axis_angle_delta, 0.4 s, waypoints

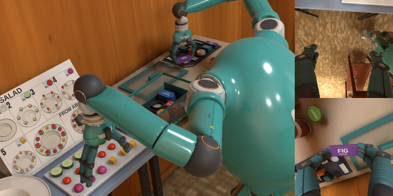R 496 -246 80, 0 0 -100, 42 91 0, 67, tips 0 -44 145, 12 40 147, -12 40 146. L 105 577 254, 0 0 -100, -1 -100 0, 126, tips 0 75 145, 12 -74 147, -12 -74 147. Base. Camera -556 1028 960, 60 -58 -55, -74 -66 -12

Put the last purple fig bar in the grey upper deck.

right position: 5.2 -2.6 0.0; rotation: -0.01 0.01 -1.00 27.3; gripper: 5.2; thumb: 0.0 1.3 -0.1; index: 0.0 -1.0 -0.1; middle: 0.0 -1.0 -0.1
left position: 0.0 0.0 -0.1; rotation: -0.06 1.00 0.07 0.1
base: 0.0 0.0 0.0
